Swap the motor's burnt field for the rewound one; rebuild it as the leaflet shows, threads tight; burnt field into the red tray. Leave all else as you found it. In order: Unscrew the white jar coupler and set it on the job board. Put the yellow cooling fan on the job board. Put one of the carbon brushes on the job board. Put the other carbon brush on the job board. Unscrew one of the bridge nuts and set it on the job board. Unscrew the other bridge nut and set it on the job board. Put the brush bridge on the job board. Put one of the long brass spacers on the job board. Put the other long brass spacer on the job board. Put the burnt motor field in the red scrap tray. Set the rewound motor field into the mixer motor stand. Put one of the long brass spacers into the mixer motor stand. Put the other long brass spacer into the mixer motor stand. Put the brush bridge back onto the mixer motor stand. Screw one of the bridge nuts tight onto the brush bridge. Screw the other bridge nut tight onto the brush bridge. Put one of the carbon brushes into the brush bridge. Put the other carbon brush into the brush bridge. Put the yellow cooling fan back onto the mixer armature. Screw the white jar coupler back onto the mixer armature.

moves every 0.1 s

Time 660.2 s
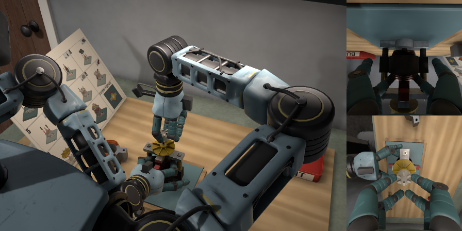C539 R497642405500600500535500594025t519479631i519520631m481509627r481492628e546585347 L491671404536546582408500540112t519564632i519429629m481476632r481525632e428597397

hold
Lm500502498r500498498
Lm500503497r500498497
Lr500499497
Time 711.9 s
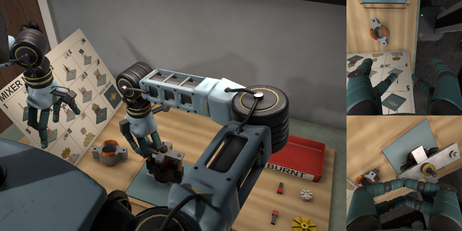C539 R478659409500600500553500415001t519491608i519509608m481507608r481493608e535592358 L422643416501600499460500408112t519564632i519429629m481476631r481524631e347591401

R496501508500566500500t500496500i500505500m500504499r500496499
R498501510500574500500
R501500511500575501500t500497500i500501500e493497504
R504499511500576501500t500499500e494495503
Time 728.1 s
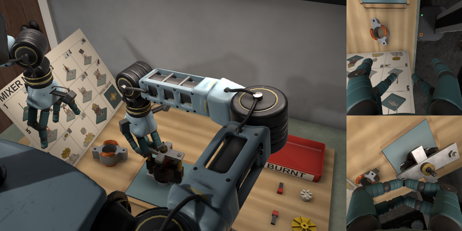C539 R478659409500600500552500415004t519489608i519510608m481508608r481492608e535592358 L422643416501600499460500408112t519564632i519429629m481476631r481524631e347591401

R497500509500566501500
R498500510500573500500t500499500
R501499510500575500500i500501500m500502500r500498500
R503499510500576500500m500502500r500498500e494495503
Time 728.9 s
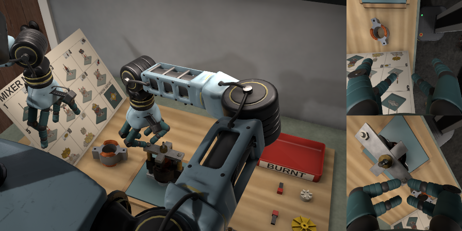C539 R480659415500600500412500452010t519487609i519513609m481512609r481488609e532590360 L422643416501600499460500408112t519564632i519429629m481476631r481524631e347591401

R508500501500552500500
hold
R502499499
hold
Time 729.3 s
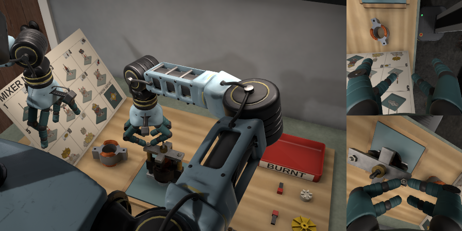C539 R482659416500600500400500496010t519487609i519513609m481513609r481487609e533590360 L422643416501600499460500408112t519564632i519429629m481476631r481524631e347591401

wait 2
Rt500505500i500495500m500495500r500505500
hold
Rt500505500i500495500m500495500r500505500
Rt500499499i500500499m500495500r500505500
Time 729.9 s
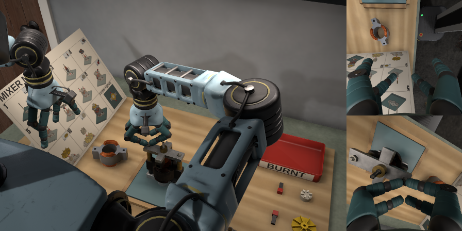C539 R482659416500600500400500496003t519491610i519510610m481508609r481492609e533590360 L422643416501600499460500408112t519564632i519429629m481476631r481524631e347591401

Rt500502499i500497498m500498499r500502499
Rt500503498i500496497m500497497r500503497
R499500498500487500500
R495500497500463500500
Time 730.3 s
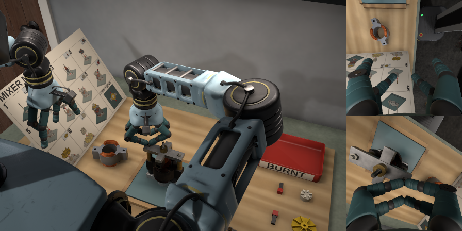C539 R482659416500600500401500488001t519492609i519509609m481506608r481494608e533590360 L422643416501600499460500408112t519564632i519429629m481476631r481524631e347591401

R492500495500442500500i500496498
R490501493500430500500t500503498i500495497m500497498r500503498
R491501491500425500500t500504498m500496498r500504498
R493500489500424500500
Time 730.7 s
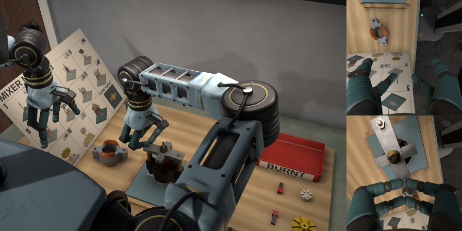C539 R479659414500600500439500420000t519492609i519509608m481506608r481494608e532591360 L422643416501600499460500408112t519564632i519429629m481476631r481524631e347591401

R495500487500423501500t500504497i500493496m500495497r500505497e503501498
R498500487500423501500
R501501486500423501500t500505496i500492495m500494495r500506495
R504500487500424501500
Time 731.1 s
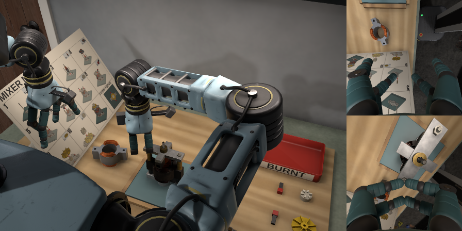C539 R478659410500600500524500403000t519492609i519509609m481506607r481494608e534592359 L422643416501600499460500408112t519564632i519429629m481476631r481524631e347591401

R504501489500437500500t500506496i500491494m500493495r500507495
R504501493500461500500
R502501496500482500500t500507495i500490493m500492494r500508494
hold
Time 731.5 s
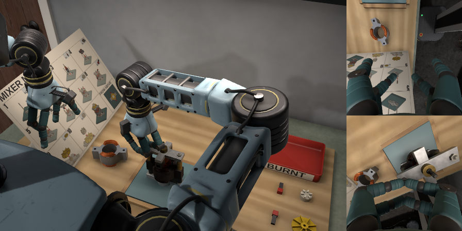C539 R479659408500600500564500423000t519492609i519509609m481505607r481494607e535593358 L422643416501600499460500408112t519564632i519429629m481476631r481524631e347591401

hold
hold
Rt500506496i500492494m500494495r500506495
R500501499500505500500t500502499i500497499m500498499r500502499
R498501502500526500500t500499500i500501500m500501500r500499500
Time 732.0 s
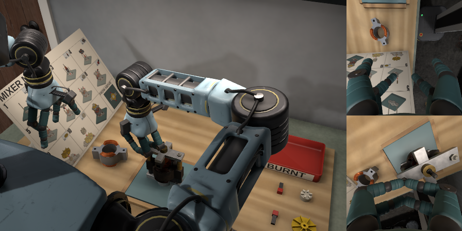C539 R479659408500600500562500422000t519492609i519509609m481506608r481494608e536593358 L422643416501600499460500408112t519564632i519429629m481476631r481524631e347591401

R497501506500549501500t500496500i500504500m500503500r500497500
R497501509500566501500t500495500i500505500m500504500r500496500
R499500510500574501500e492496505
R501499510500576500500
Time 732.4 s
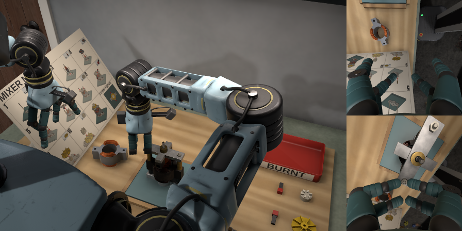C539 R478659411500600500493500400010t519487609i519513609m481510608r481490608e534592359 L422643416501600499460500408112t519564632i519429629m481476631r481524631e347591401

R503499510500577500500i500500501m500502500r500498500
R506499509500577500500m500503500r500498500
R508499508500576500500m500503501r500498501
R510499506500576500500r500498501
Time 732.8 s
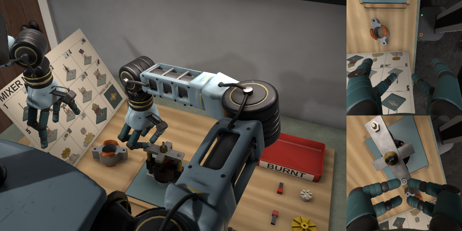C539 R480659415500600500418500443010t519487609i519513609m481512608r481488608e532591360 L422643416501600499460500408112t519564632i519429629m481476631r481524631e347591401

R511499504500572500500
R508500502500552500500
R505500500500528500500
hold
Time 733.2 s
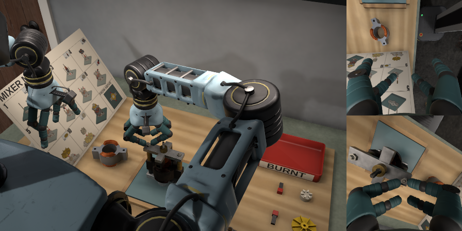C539 R482659416500600500400500495010t519487609i519513609m481513609r481487609e533590360 L422643416501600499460500408112t519564632i519429629m481476631r481524631e347591401

hold
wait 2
Rt500505500i500495499m500495500r500505500
hold
Rt500505500i500495500r500505500
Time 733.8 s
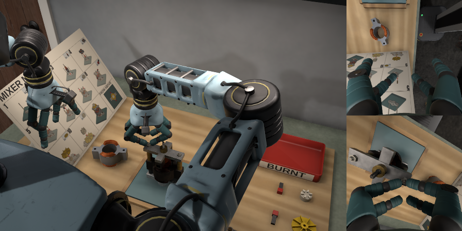C539 R482659416500600500400500496006t519489609i519511609m481511609r481489609e533590360 L422643416501600499460500408112t519564632i519429629m481476631r481524631e347591401

Rt500499500i500501500m500495500r500505500
Rt500501500i500500501m500497500r500503500
Rt500502498i500496497m500497497r500503497
R498500498501487500500m500498497
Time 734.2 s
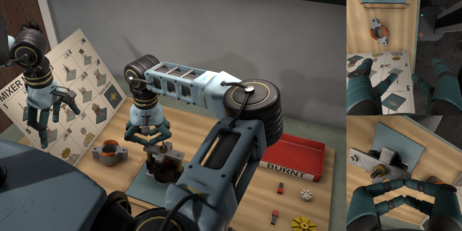C539 R482659416500600500400500495001t519492608i519508608m481507608r481494609e533590360 L422643416501600499460500408112t519564632i519429629m481476631r481524631e347591401

R495500497501464500500t500503499m500497498
R492500495500442500500t500503499i500496498m500497498r500503498
R491500493500430500500i500495498e497501502
R491500490500425500500t500503498i500494496m500496497r500504497
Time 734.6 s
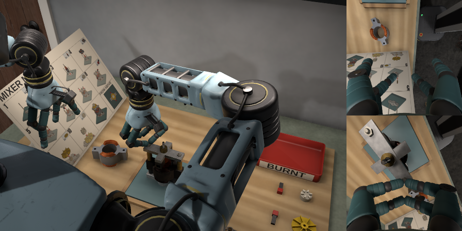C539 R479659415500600500423500436001t519492608i519509609m481506608r481494608e532591360 L422643416501600499460500408112t519564632i519429629m481476631r481524631e347591401

R493500488501423500500
R496500487500423500500t500504497i500493495m500495496r500505496
R498500487500423500500
R501500487500423500500t500505497i500492495m500494496r500506496
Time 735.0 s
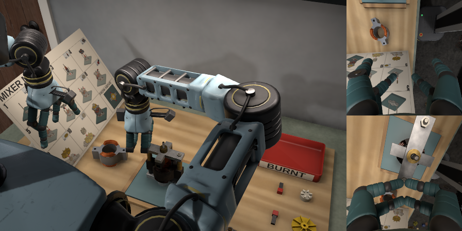C539 R477659412500600500491500400000t519492608i519508608m481506607r481494607e533591360 L422643416501600499460500408112t519564632i519429629m481476631r481524631e347591401

R504500487500423501500t500506496i500491494r500507496
R505500489500437501500
R504500493500461500500i500490493m500493495r500508495
R502501496500482500500
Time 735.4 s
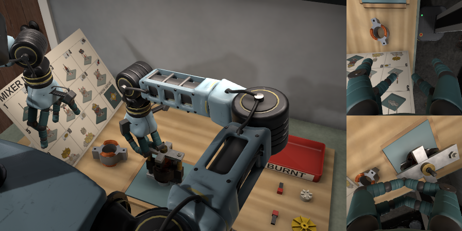C539 R478659408500600500563500422000t519492609i519508609m481506607r481495608e536593358 L422643416501600499460500408112t519564632i519429629m481476631r481524631e347591401

R501501498t500507495i500489492m500492494r500508494
hold
hold
Rt500505496i500492494m500494495r500506495
R500500500500506500500t500502499i500497499m500498499r500502499
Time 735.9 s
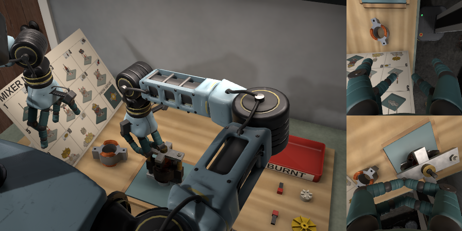C539 R479659408500600500565500424000t519492608i519508609m481506607r481495608e536593358 L422643416501600499460500408112t519564632i519429629m481476631r481524631e347591401

R499500503500526500500t500499500i500501500m500501500r500499500
R497500506500549501500t500497500i500504500m500503500r500497500e494497504
R497501509500566501500t500495500i500505500m500504500r500496500e492496505
R499500510500574501500
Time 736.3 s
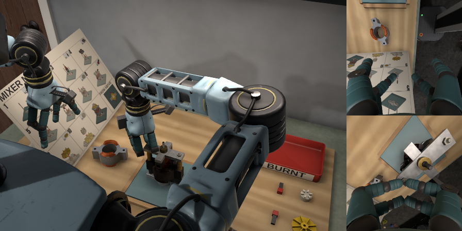C539 R478659409500600500536500407004t519490608i519510608m481508608r481493608e534592359 L422643416501600499460500408112t519564632i519429629m481476631r481524631e347591401

R501500510500576500500t500498500
R503499510500576500500i500501500m500502500r500497500
R506499509500576500500
R508499508500577500500m500502501r500497501
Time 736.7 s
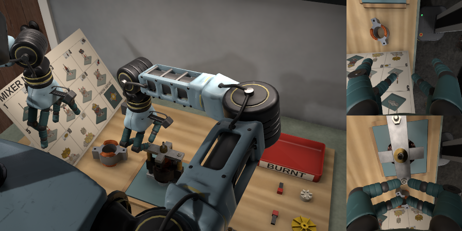C539 R478659413500600500451500413010t519487609i519513609m481511608r481489608e532591360 L422643416501600499460500408112t519564632i519429629m481476631r481524631e347591401

R510499506500577500500
R511500504500573500500
R508500502500552500500
R505499500
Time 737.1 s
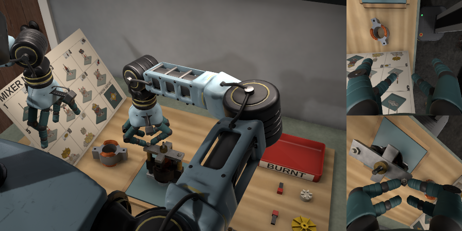C539 R482659416500600500401500487010t519487609i519513609m481512609r481487609e533590360 L422643416501600499460500408112t519564632i519429629m481476631r481524631e347591401

hold
hold
hold
hold
Rt500504500i500495500m500495500r500505500
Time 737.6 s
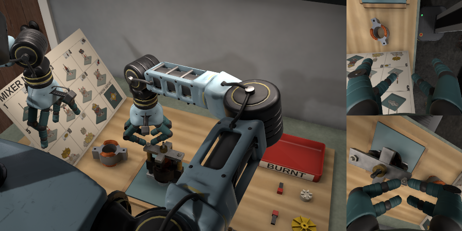C539 R482659416500600500400500496010t519487609i519513609m481512609r481487609e533590360 L422643416501600499460500408112t519564632i519429629m481476631r481524631e347591401

hold
Rt500504500m500495500r500505500
Rt500504500i500495500m500495500r500505500
Rt500501500i500498499m500499499r500501499
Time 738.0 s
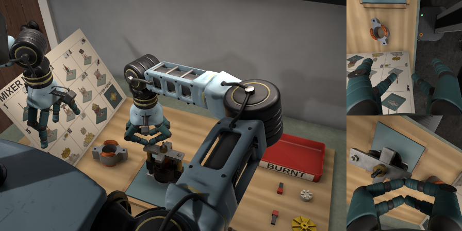C539 R482659416500600500400500496001t519492609i519509609m481507609r481493609e533590360 L422643416501600499460500408112t519564632i519429629m481476631r481524631e347591401

Rt500501498i500497497m500497497r500503497
R498501498500487500500t500502498i500496497
R495501497500463500500t500504498i500494497m500495497r500505497e497501502
R492500495501442500500i500494497m500495497r500505497e497500502
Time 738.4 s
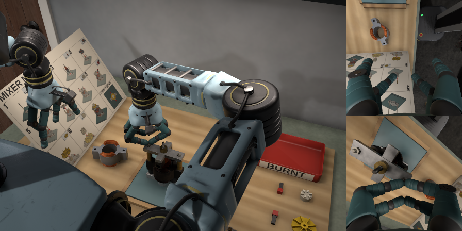C539 R481659416500600500402500481001t519492608i519508608m481506608r481494608e532590360 L422643416501600499460500408112t519564632i519429629m481476631r481524631e347591401

R491500493501430500500t500504498m500495497r500506497
R491501490501425500500t500505497i500493495m500494496r500506496
R493501488500423500500i500492495
R496501487500423500500i500491494m500493495r500507495
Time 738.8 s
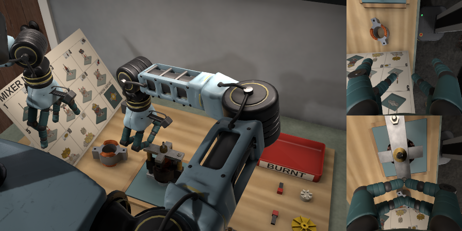C539 R478659413500600500458500409000t519492609i519508609m481506608r481494608e532591360 L422643416501600499460500408112t519564632i519429629m481476631r481524631e347591401

R498501486500423500500
R501501486500423500500t500506496i500490493m500492495r500508494
R504501487500423500500
R505501489500436500500t500507495i500489492m500491493r500509493
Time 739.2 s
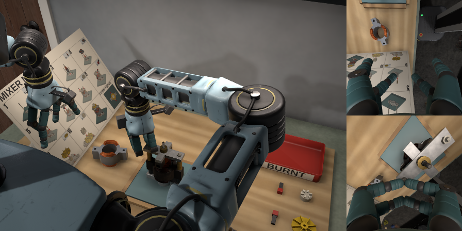C539 R478659409500600500544500410000t519492609i519508609m481505608r481494608e534592359 L422643416501600499460500408112t519564632i519429629m481476631r481524631e347591401

R504501493500460501500
hold
hold
hold
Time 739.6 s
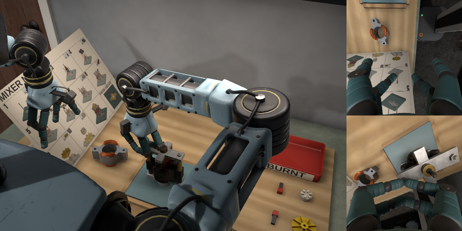C539 R479659408500600500565500424000t519492609i519508609m481505608r481494608e536593358 L422643416501600499460500408112t519564632i519429629m481476631r481524631e347591401

hold
Rt500505496i500492494m500493495r500507495
R500501500500505500500t500502499i500497499m500498499r500502499
R499501503500525500500t500499500i500501500m500501500r500499500
R497501506500548500500t500497500i500504500m500503500r500497500e492496505
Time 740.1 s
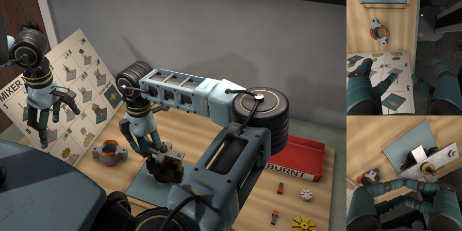C539 R478659409500600500553500415001t519491608i519509608m481506608r481493609e536593358 L422643416501600499460500408112t519564632i519429629m481476631r481524631e347591401

R497501509500566500500t500495500i500505500m500504499r500496499
R499500510500574501500
R501499511500576500500t500498500
R503499510500576500500m500503500r500497500
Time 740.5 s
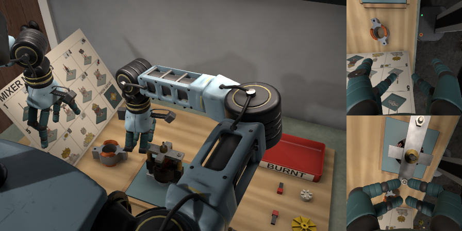C539 R478659412500600500482500402010t519487608i519513609m481510607r481490608e533592360 L422643416501600499460500408112t519564632i519429629m481476631r481524631e347591401

R506499509500577500500m500503501r500498501
R508499508500577500500r500498501
R510500506501577500500m500502501
R511500503501572500500t500500501m500501501e501495499
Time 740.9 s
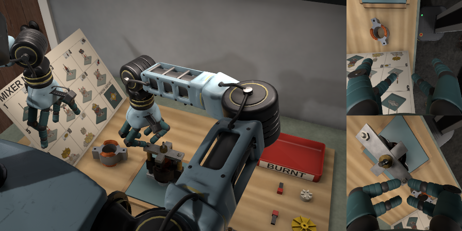C539 R480659415500600500407500462010t519487608i519513609m481512608r481488608e532591360 L422643416501600499460500408112t519564632i519429629m481476631r481524631e347591401

R508500501500552500500e501493498
R505499500500528500500e500495499
Re499498500
hold
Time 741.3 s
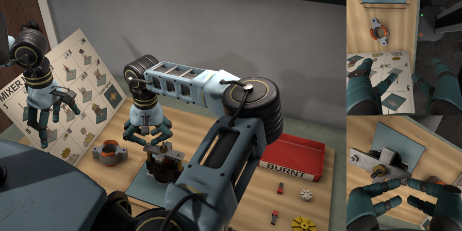C539 R482659416500600500400500496010t519487609i519513609m481513609r481488609e532589360 L422643416501600499460500408112t519564632i519429629m481476631r481524631e347591401

hold
hold
Rt500505499i500496500m500495500r500504500
hold
Rt500505500i500496501m500495500r500505501
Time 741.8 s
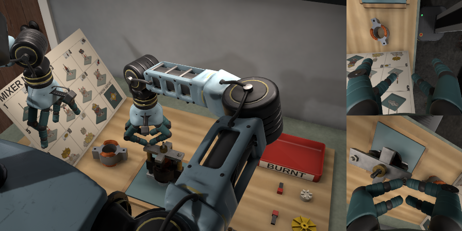C539 R482659416500600500400500496004t519491609i519511609m481509609r481491609e532589360 L422643416501600499460500408112t519564632i519429629m481476631r481524631e347591401

Rt500499500i500496500m500495500r500505500
Rt500499500i500501500m500496500r500505500
Rt500502498i500497497m500497497r500503497
R498500498500487500500t500504498i500497497
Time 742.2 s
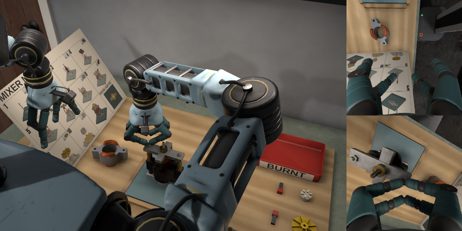C539 R482659416500600500400500495002t519491608i519509608m481506609r481494609e532589360 L422643416501600499460500408112t519564632i519429629m481476631r481524631e347591401

R495500497500463500500i500496498
R491500495500441500500m500497498r500502498
R490500493500429500500i500496498m500497498r500503498
R491500490500425500500m500496498
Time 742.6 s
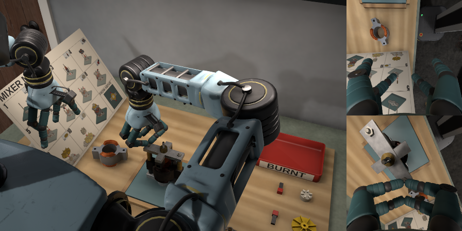C539 R479659415500600500423500436001t519492608i519509608m481506608r481494608e532590360 L422643416501600499460500408112t519564632i519429629m481476631r481524631e347591401

R493500488500424501500t500504498i500495497m500496497r500504497
R496500487500424501500i500494497m500495497r500505497
R498500486500423500500t500505497i500494496m500495496r500505496
R501501486500423500500i500493495m500494496r500506496
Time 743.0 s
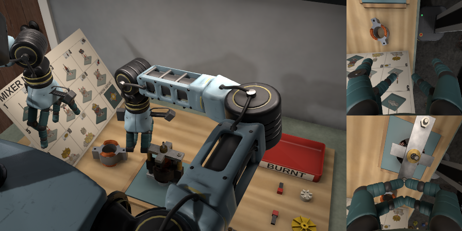C539 R477659411500600500502500400001t519492608i519509608m481506607r481494607e533592360 L422643416501600499460500408112t519564632i519429629m481476631r481524631e347591401

R504501487500423500500t500506496i500492494
R505501489500437500500m500493495r500507495e508502495
R504501493500461501500i500491494e504498497
Rt500507495i500490493m500492494r500508494e501498499
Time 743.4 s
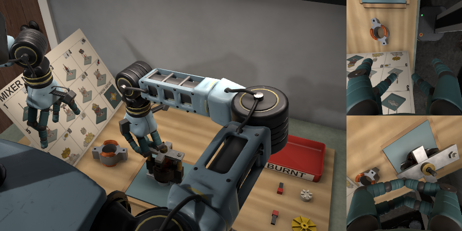C539 R478659408500600500563500422000t519492608i519509608m481505607r481494607e535592358 L422643416501600499460500408112t519564632i519429629m481476631r481524631e347591401

hold
R501501499500499500500
hold
Rt500505497i500492495m500494496r500506496
Rt500502499i500497499m500498499r500502499
R500501500500505500500t500499500i500501500m500501500r500499500
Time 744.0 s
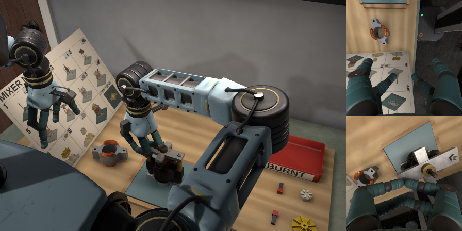C539 R479659408500600500565500424001t519492608i519509608m481505608r481494608e536592358 L422643416501600499460500408112t519564632i519429629m481476631r481524631e347591401

R499501503500526500500t500497500i500504500m500503500r500497500
R497501506500549500500t500495500i500505500m500504499r500496499
R497500509500566500500
R499499510500573500500i500501500
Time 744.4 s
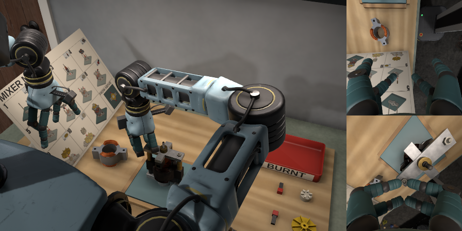C539 R478659410500600500526500403009t519488608i519513608m481509607r481490607e534592359 L422643416501600499460500408112t519564632i519429629m481476631r481524631e347591401

R501499510500576500500m500503501r500498501
R503499510500577500500r500498501
R506499509501577500500i500500501m500503502
R508499508501576500500t500500501r500498501
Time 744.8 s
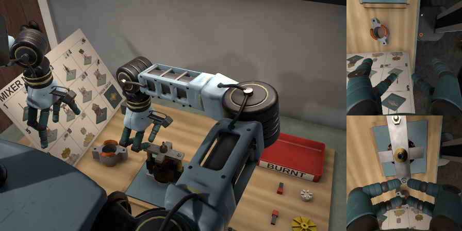C539 R478659414500600500441500419010t519487608i519513608m481512608r481488608e532591360 L422643416501600499460500408112t519564632i519429629m481476631r481524631e347591401

R510500506501576500500
R511500504500572500500e501496499
R508500501500552500500e501496499
R505499500500529500500e500495499
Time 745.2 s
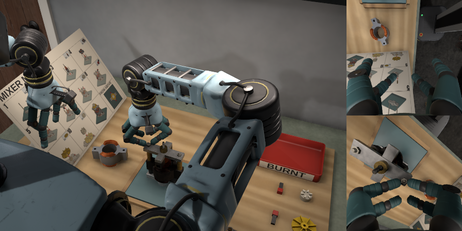C539 R482659416500600500401500487010t519487609i519513609m481513609r481487609e532590360 L422643416501600499460500408112t519564632i519429629m481476631r481524631e347591401

Re500500500
hold
hold
hold
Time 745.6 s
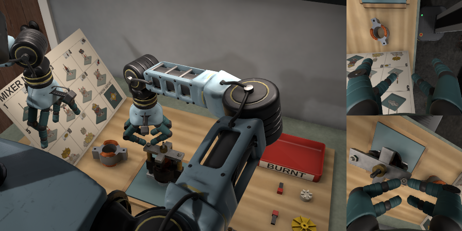C539 R482659416500600500400500497010t519487609i519513609m481513609r481487609e532590360 L422643416501600499460500408112t519564632i519429629m481476631r481524631e347591401

Rt500505500i500495500m500495500r500505501
hold
Rt500505500i500495500m500495500r500505500
Rt500500499i500501500m500495500r500505500
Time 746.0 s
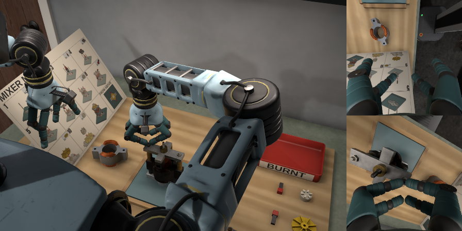C539 R482659416500600500400500496002t519491610i519509609m481508609r481492609e532590360 L422643416501600499460500408112t519564632i519429629m481476631r481524631e347591401

Rt500502499i500498499m500498499r500502499
Rt500503498i500496497m500497497r500503497
R498500498500488500500
R495500497500467501500i500496498r500503497
R492501496500449501500t500503498m500497498
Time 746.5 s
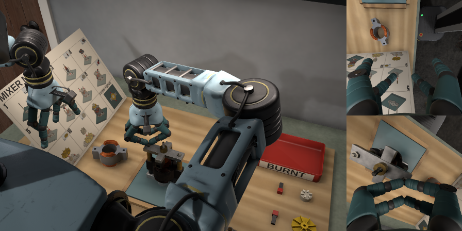C539 R481659416500600500401500483001t519492609i519509608m481506608r481494608e532590360 L422643416501600499460500408112t519564632i519429629m481476631r481524631e347591401

R491501494500438500500t500503498i500495497r500503498
R492501492500434500500t500504498m500496498r500504498
R493501491501433500500
R495500489500433501500t500504497i500493496m500495497r500505497
